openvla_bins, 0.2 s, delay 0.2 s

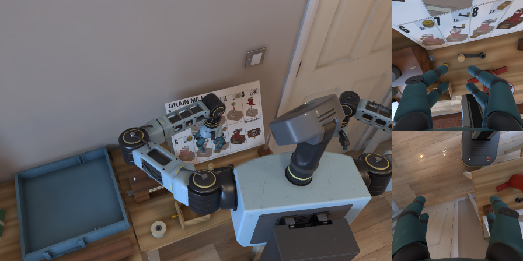R 494 55 1323, -2 64 76, -99 8 -10, 112, tips 19 -66 131, 19 66 131, -19 66 131, -19 -66 131. L 53 59 1369, -2 65 76, 99 -9 11, 34, tips 19 25 131, 19 -25 131, -19 -25 131, -19 25 131. Base. Camera 1274, 2 -64 -77

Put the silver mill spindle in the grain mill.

129 128 130 128 128 128 255 128 128 128 128 128 128 128 128 128 128 128 128 166 116 132 127 146 151 79 128 128 128 128 128 128 128 128 128 128 128 128 128 128 128
